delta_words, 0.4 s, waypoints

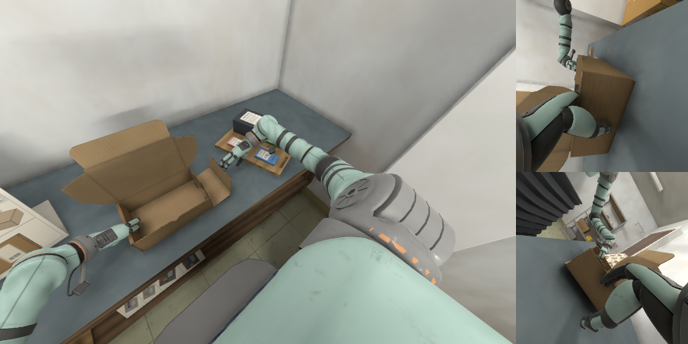R -71 526 438, -43 89 -16, -65 -43 -63, 62, tips 12 4 105, 18 77 105, 4 81 104. L -370 563 192, -23 84 49, -78 15 -61, 7, tips 11 -38 104, 17 -56 104, 4 -59 104. Base. Camera 591, 5 79 62, 100 -6 0

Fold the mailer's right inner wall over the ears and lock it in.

R left 47 up 34 near 35 tipnear 5 ccw 1 tipleft 4 open 11t500496500i500502500m501511498 L down 5 away 1 tipaway 0 close 7t502489496i500502500m500500500 B500500500
